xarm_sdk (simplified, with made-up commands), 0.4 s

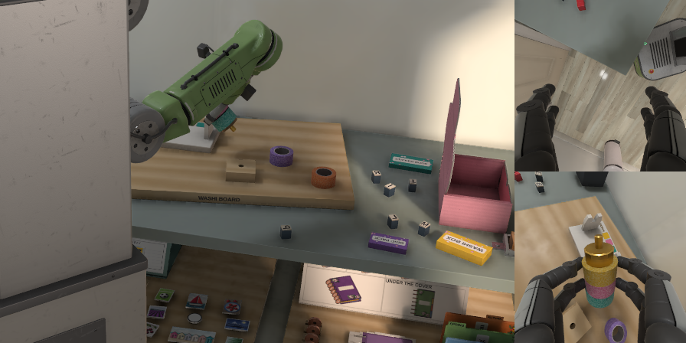R 307 -555 969, 66 -6 -74, 33 -87 37, 41, tips 19 -28 146, 18 29 146, -18 29 146, -18 -29 146. L 527 -26 986, 5 -12 -99, -93 35 -9, 126, tips 18 74 147, 18 -74 147, -18 -74 147, -18 74 147. Base. Camera -1071 347 1707, 70 -53 -48, -57 -82 6
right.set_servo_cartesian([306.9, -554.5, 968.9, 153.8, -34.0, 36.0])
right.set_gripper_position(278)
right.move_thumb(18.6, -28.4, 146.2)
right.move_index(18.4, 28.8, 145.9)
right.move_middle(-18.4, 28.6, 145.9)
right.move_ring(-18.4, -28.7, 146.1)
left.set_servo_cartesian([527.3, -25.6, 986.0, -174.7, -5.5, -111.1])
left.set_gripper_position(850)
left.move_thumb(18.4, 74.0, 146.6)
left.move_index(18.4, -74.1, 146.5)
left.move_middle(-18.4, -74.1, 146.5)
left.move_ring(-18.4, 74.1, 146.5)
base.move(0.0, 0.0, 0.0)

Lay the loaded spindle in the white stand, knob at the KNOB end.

right.set_servo_cartesian([363.2, -548.8, 972.3, 155.8, -10.0, 37.8])
right.set_gripper_position(180)
right.move_thumb(18.6, -8.1, 139.5)
right.move_index(18.4, 0.8, 135.5)
right.move_middle(-18.4, 0.3, 135.5)
right.move_ring(-18.4, -0.2, 135.7)
left.set_servo_cartesian([527.3, -25.4, 985.9, -174.6, -5.6, -111.1])
